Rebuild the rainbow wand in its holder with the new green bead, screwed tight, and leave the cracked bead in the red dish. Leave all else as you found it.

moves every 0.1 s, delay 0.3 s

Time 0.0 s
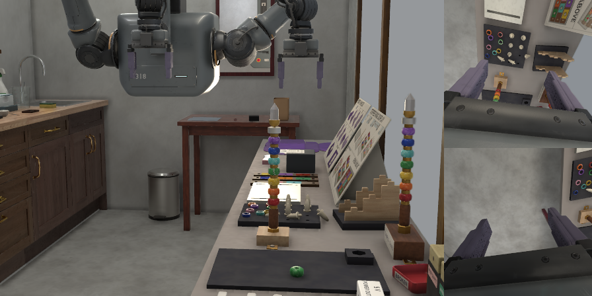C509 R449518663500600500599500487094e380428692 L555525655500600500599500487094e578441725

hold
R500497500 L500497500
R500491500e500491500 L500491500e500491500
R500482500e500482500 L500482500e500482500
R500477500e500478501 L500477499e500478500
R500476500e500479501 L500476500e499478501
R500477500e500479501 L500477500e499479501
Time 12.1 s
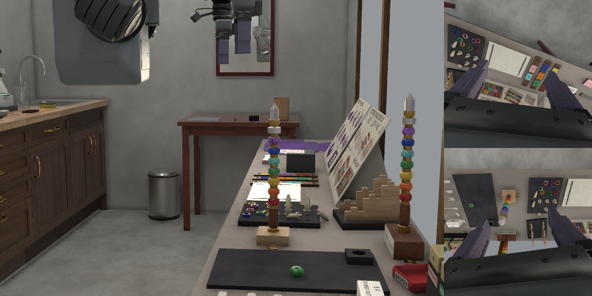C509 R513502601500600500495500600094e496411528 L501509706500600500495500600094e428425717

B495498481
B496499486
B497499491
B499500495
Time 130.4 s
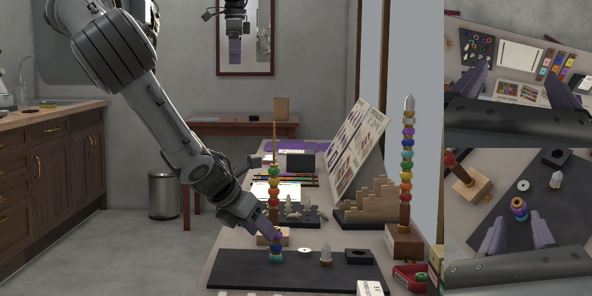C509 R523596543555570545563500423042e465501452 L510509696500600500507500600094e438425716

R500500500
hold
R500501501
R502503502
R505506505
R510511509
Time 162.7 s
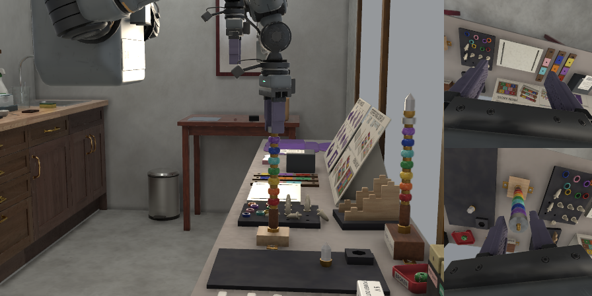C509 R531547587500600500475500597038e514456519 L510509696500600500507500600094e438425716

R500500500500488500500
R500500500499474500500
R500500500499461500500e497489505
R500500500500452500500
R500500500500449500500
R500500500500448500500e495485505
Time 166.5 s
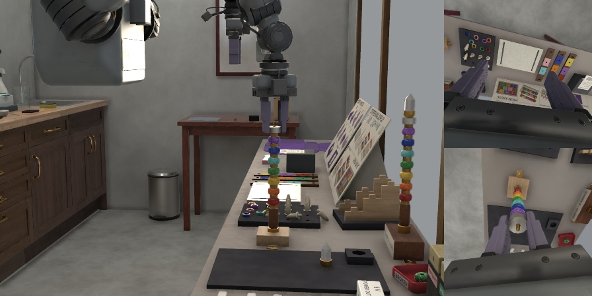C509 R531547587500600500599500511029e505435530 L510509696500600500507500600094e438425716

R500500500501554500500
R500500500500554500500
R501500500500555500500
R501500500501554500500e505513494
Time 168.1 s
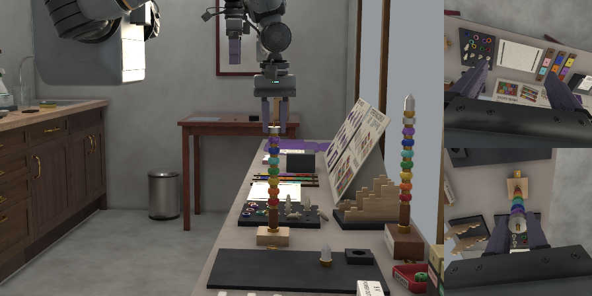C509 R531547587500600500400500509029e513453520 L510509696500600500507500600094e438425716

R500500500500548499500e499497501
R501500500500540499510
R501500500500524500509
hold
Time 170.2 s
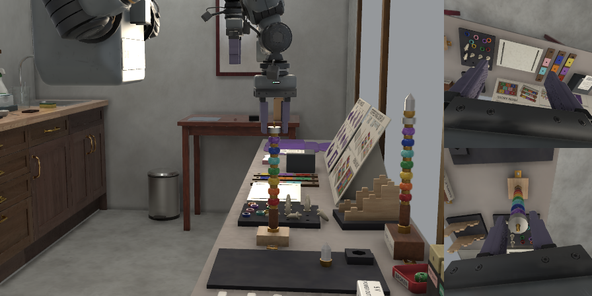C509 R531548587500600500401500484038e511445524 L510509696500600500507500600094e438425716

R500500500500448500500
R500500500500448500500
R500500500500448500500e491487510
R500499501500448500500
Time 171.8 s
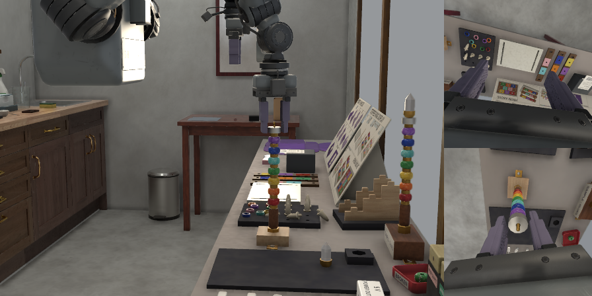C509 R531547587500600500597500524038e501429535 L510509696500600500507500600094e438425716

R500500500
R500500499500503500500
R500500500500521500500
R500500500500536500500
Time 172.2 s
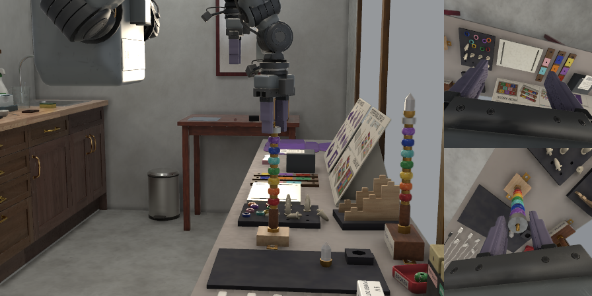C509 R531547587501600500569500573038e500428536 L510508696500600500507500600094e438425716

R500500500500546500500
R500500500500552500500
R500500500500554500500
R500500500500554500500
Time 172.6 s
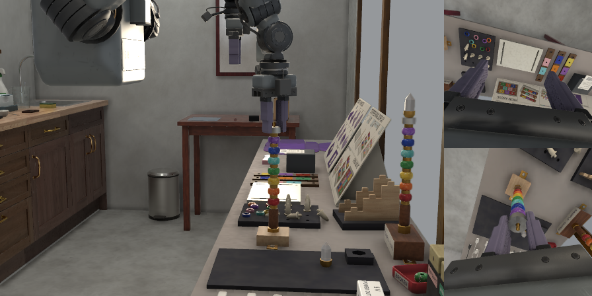C509 R531547587501600500587500549029e502430534 L510509696500600500507500600094e438425716

R501500500501554500500
R501500500501554500500
R500500500500554500500e506511493
R500500501500555499500
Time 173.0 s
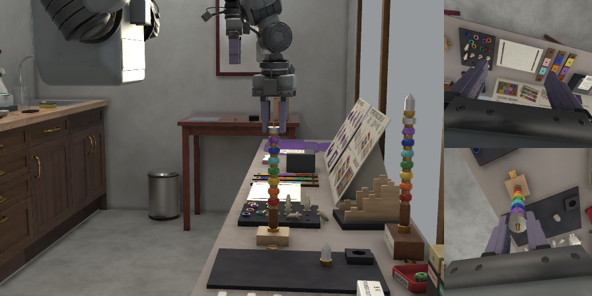C509 R531547587500600499592500461029e506436529 L510509696500600500507500600094e438425716

R500500500500555499500
R501500500500554499500
R501500500500554499500e505512494
R501500500500553499500
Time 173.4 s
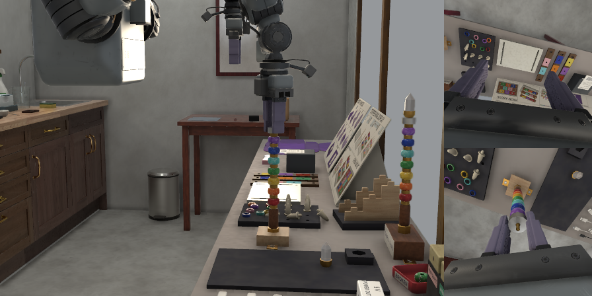C509 R531547587500600499532499405029e509442525 L510509696500600500507500600094e438425716

R501500500500548499500
R501500500500541499500
R500500500500524499500
hold
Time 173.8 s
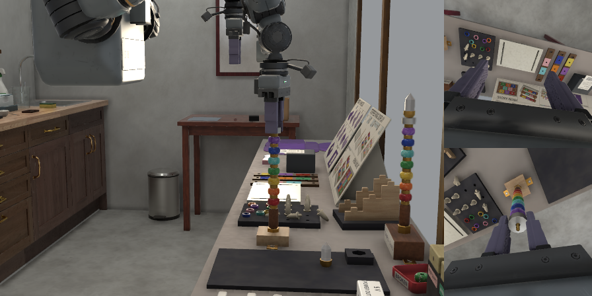C509 R531547587500600500453500412029e512449522 L510509696500600500507500600094e438425716

R501500500500501500500
hold
hold
R500500500500512499500e500500500
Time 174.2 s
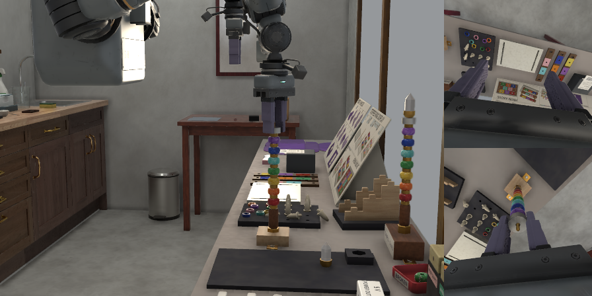C509 R531547587500600500429500429029e513452521 L510509696500600500507500600094e438425716

R500500500500525499500
R500500500500536499500e500500500
R501500500500543499500e499497501
R501500500500539499500
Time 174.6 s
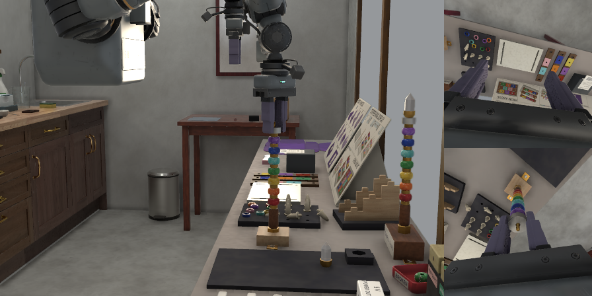C509 R531547587500600500421500439029e513452521 L510509696500600500507500600094e438425716

R500500499500530499500
R500500499500517499500
hold
hold
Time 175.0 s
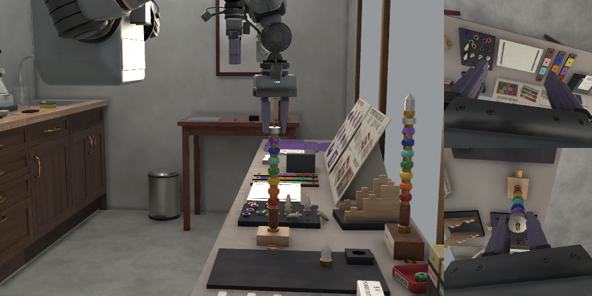C509 R531548587500600500400500491029e513453521 L510509696500600500507500600094e438425716

R501500500500512500500e497491504
R501500500500524500500
R500500500499535499500e501501501
R500500500499542499500e501501501
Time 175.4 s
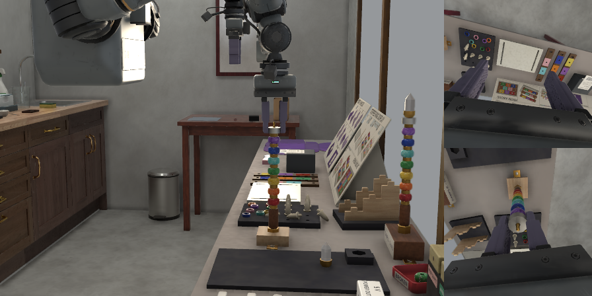C509 R531547587500600500400500503029e514454520 L510509696500600500507500600094e438425716

R500500499500538499500e498494502
R500500499500529499500
R500500500499517500500
hold
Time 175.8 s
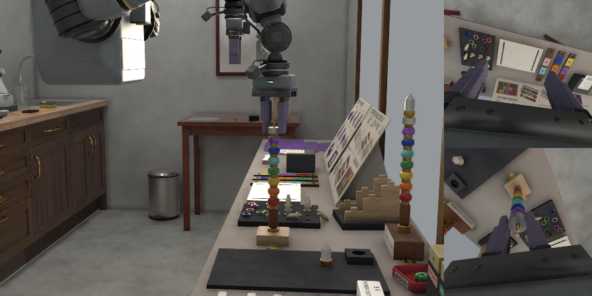C509 R531548587500600500415500552029e513453520 L510509696500600500507500600094e438425716

hold
R500500499500503500513
hold
hold
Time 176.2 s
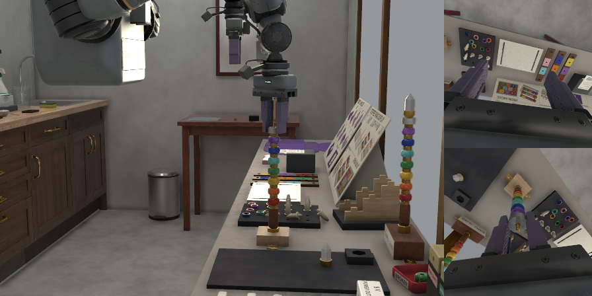C509 R531548587500600500426500567029e513452521 L510509696500600500507500600094e438425716

hold
hold
hold
hold
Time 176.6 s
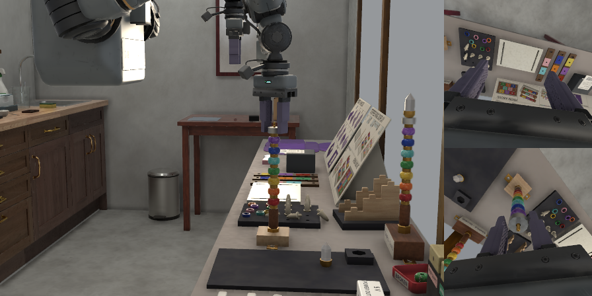C509 R531548587500600500426500568042e513452520 L510509696500600500507500600094e438425716

hold
R500494500
R500487500
R501478499500498499500
R502473496500496500500e490476498
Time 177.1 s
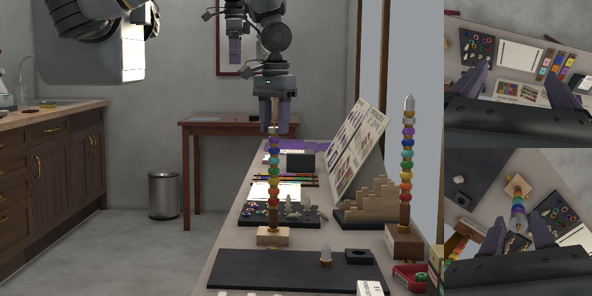C509 R531548587500600500427500569042e513452520 L510509696500600500507500600094e438425716

R504479491499491500500
R507490485500485500500
R510504478500476500500
R514515473500467500500
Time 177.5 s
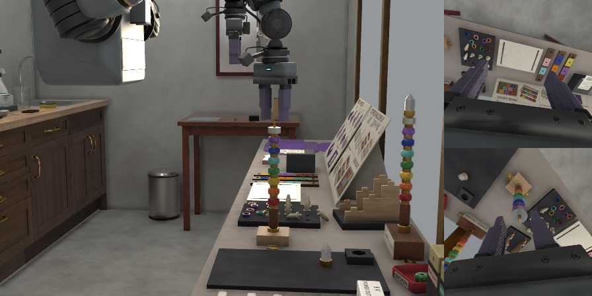C509 R532539586500600500425500567042e511446519 L510509696500600500507500600094e438425716

R515527471500460500500e499504487
R515535469499456500500e501507490
R515540470500454500500e503511492
R515542471500454500500
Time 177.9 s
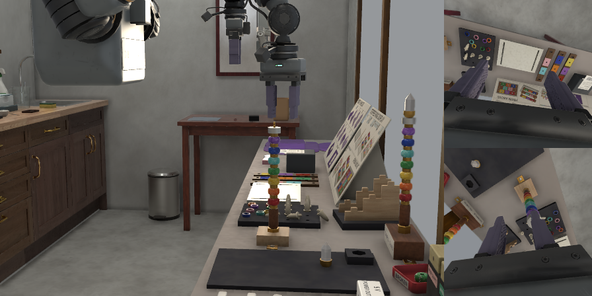C509 R536539577500600500407500536042e509444513 L510509696500600500507500600094e438425716

R514542472500454500500e506521491
R514542472500454500500e508535484
R513542472500454499500e507541481
R513543472500454499500e504535484
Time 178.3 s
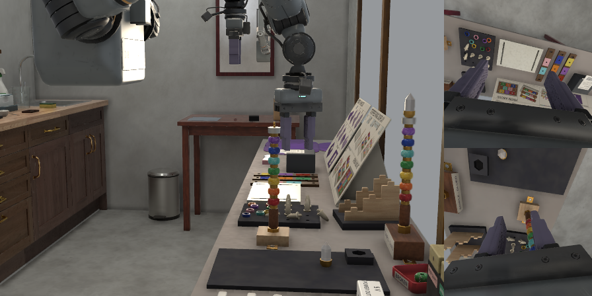C509 R542554566500600500403500476042e510448510 L510509696500600500507500600094e438425716

R514542473500455500500e503536488
R513539474500457500500e501535488
R510533477500463499500e499531490
R509527482500470499500e500520494
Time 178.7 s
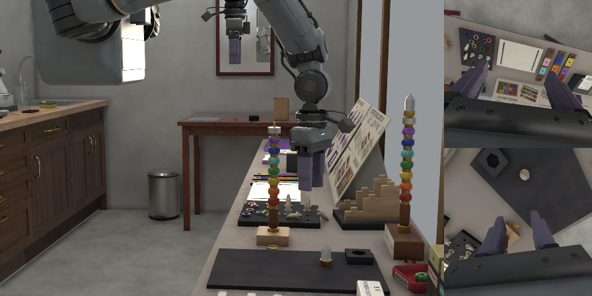C509 R549576552500600500449500414042e513464503 L510509696500600500507500600094e438425716

R507518489500480500500e501514498
R504510494500488500500e500512497
R501505496500494499500e499507495
hold
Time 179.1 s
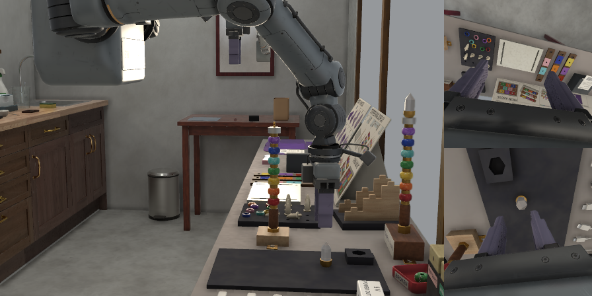C509 R554591541500600500503500400042e513477499 L510508696500600500507500600094e438425716

hold
hold
R500504501
R500510501
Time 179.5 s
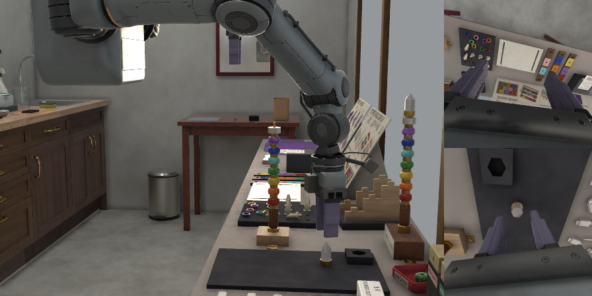C509 R555594539500600500515500401042e513480498 L510509696500600500507500600094e438425716

R500518501
R500525501
R499525501
R499522500
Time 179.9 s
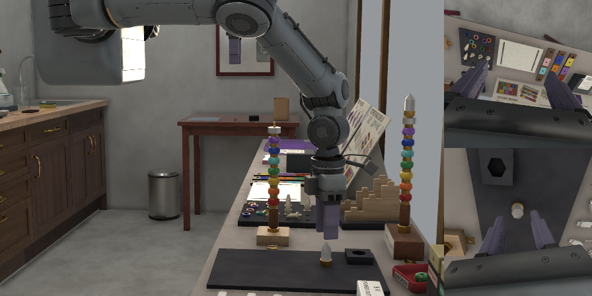C509 R555596540500600500514500401042e513481498 L510509696500600500507500600094e438425716

R500516500
R500510500
R500505500
Re499504499
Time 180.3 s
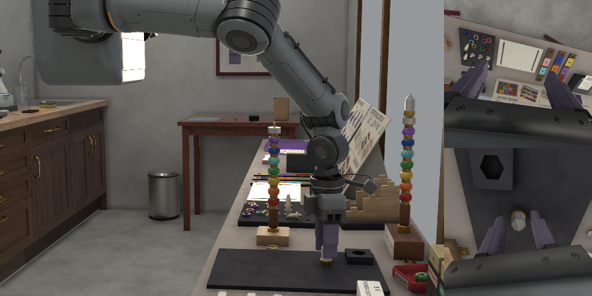C509 R555606540500600500514500401042e513489501 L510509696500600500507500600094e438425716

hold
R500500500500500501460
R500501500500500501460
R500500500500500500460
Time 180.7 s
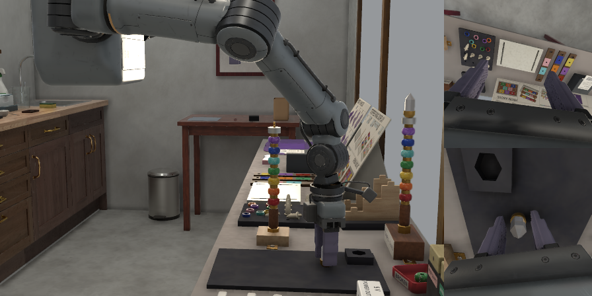C509 R555609540500600500515500401042e513491502 L510508696500600500507500600094e438425716

hold
R500500500500500500468
hold
hold
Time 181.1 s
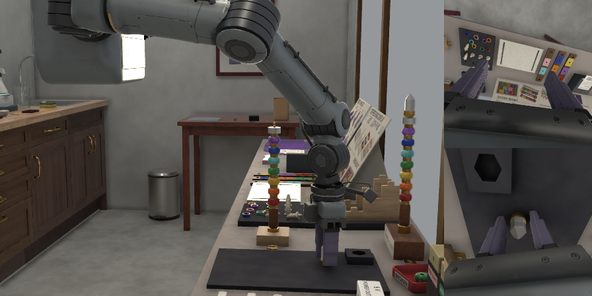C509 R555609540500600500514500401032e513492502 L510509696500600500507500600094e438425716

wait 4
R500494500
R500487501500499500500
R499476503500494500500
R497467507500486500500
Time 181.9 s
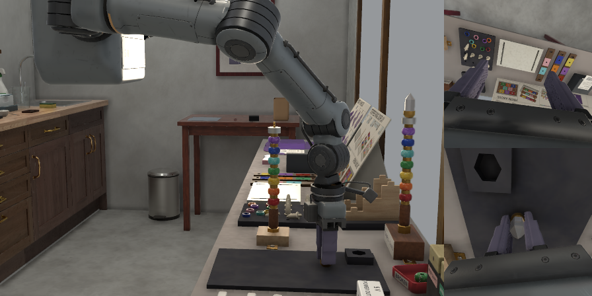C509 R555609540500600500514500401023e513492502 L510509696500600500507500600094e438424716

R494460513500473500500
R491457520500461500500
R489456524499453501500
R487456525499450501500
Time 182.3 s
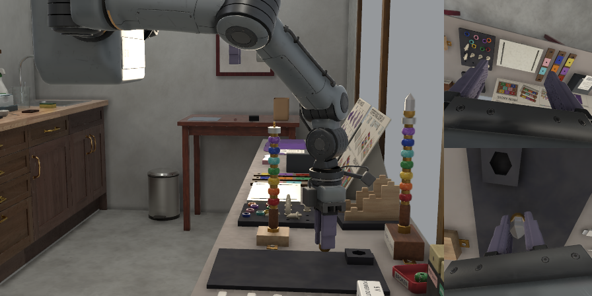C509 R555599542500600500525500403023e513484500 L510509696500600500507500600094e438424716

R487456525500449501500e497465509
R488457525500449501500e496468510
R488456526500449501500
R488456526500449500500
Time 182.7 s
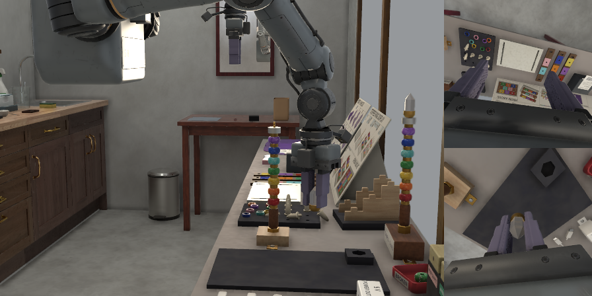C509 R550580552500600499581499441023e514467503 L510508696500600500507500600094e438424716

R488457525500449500500
R488456526500449501500
R487457527500449501500
R487460527500449501500e484465521
